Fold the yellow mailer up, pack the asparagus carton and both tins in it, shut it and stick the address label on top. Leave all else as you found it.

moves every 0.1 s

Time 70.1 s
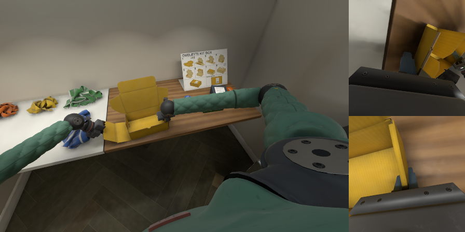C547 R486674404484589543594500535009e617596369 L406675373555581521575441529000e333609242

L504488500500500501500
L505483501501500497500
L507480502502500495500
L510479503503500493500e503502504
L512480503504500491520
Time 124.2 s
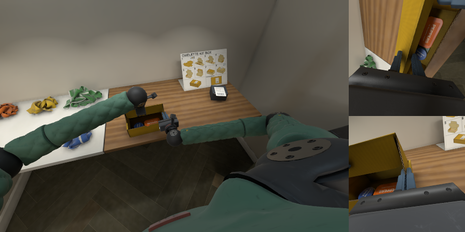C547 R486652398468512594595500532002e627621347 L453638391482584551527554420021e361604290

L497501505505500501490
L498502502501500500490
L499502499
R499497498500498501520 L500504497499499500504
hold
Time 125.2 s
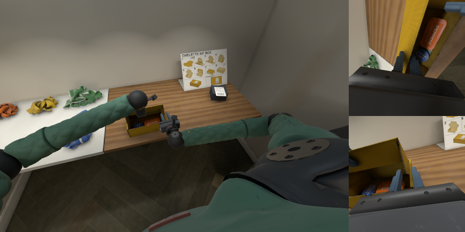C547 R488651392467512594594500533026e629621346 L453640391481581556526559424017e360605288

R527493466500500497500 L502513490514500505500e498510492
R538493480501500493503 L503515489517499506500
R546495500502500490500e534461495 L503517490518499506500
R551497514502501488500 L503517491517500506500
R553497521502501487500 L502513493
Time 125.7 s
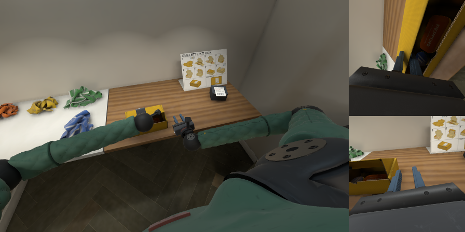C547 R510649390470515594593485533029e645606342 L454648387474559576519581444017e359612284

R552497520501501487500 L501508494501500500513
R553496520501501487500 L501506493489500495500
R554496521501501486503 L502508490478500492529
R553496520501501486500 L503506488471500490500
R553496520501500487500 L504506487468500489506e508493514
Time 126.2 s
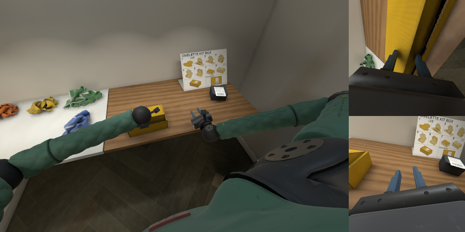C547 R537648401475521595587462531032e660581335 L455652383481582554526557422053e359612284

R554496520502500487500 L504506488467500488500
R554496520502501487500 L503505489469500489503
R553496520501501487500 L502506491473500490500
R554496520501501486500 L502507493477500492500
R553496519501501486500 L501508495483500494500
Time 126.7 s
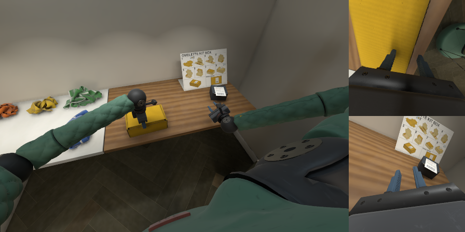C547 R566647412481523595576442529032e669558326 L456656379497600509532509406057e364611289

R552496520501501486503 L500508497489500496500
R551498523502501483500 L499508498494500498500
R547501527502501479500 L499507499497500499500
R536508534503501470500
R522514540504501461500 L499500499499499500494
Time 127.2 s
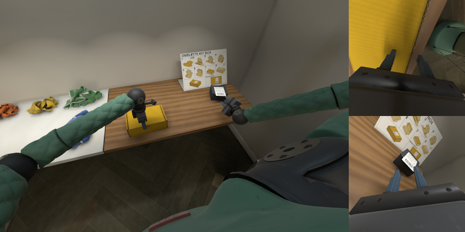C547 R589649428492525596546415526035e671548323 L456659379500600501532501405057e366613290

R509519543504502457500 L498489501499498500500
R502518541504502458500 L496475504499494500488
R498510524503502474500 L491469512500481500500
R498502506501501489500 L486470518501466500494
L482473521501458500500
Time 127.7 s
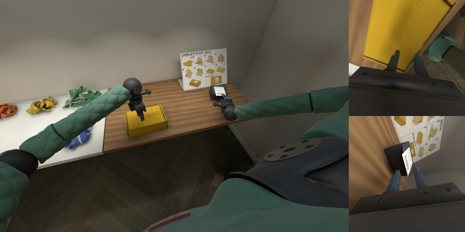C547 R590656441506522597501402522035e667564328 L452647384501600500562500422038e367611291

L482476522500456501495e511493513
L482478524500456501500e506479517
L482478525500456500494e506480516
L481478526500455500500e506483514
L483480522500458500500e504479515
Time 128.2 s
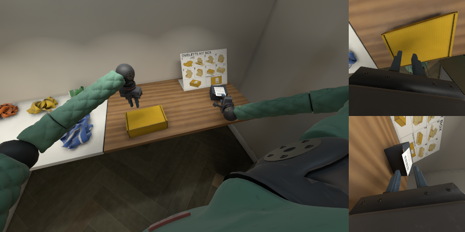C547 R590656441506522597501402521035e667564329 L444638397500600499599500483027e368604297

L489485513501473500500e502482511
L495493503
R500497498
hold
hold
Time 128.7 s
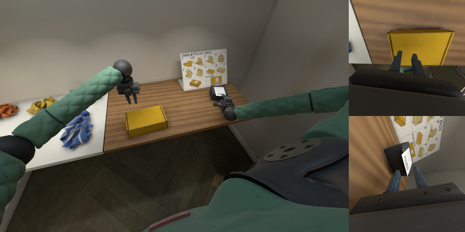C547 R591656441506521597501402521035e667564329 L441634401500600500600500507027e367599298

hold
R500503508504500500497
R500507517507500499500e488524513
R500508520506500499494e487527513
R501502520504501500486e490520510
